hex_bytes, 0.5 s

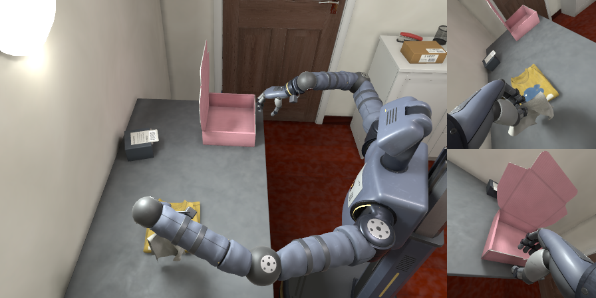R 192 913 1156, -16 98 6, -91 -17 37, 39, tips 15 20 124, 21 74 125, 4 74 125, -13 75 122, -28 76 109. L -164 902 563, 0 99 -14, 2 -14 -99, 0, tips 16 -42 123, 22 -55 126, 4 -53 125, -13 -48 122, -28 -50 110. Base. Camera 1879, 1 70 71, 100 -1 0

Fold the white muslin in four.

8008008008008008009778008008008008008008008008008008008008008008007FD7228B27688007FCFFF800800800800800800800800800800800800800800800800800800
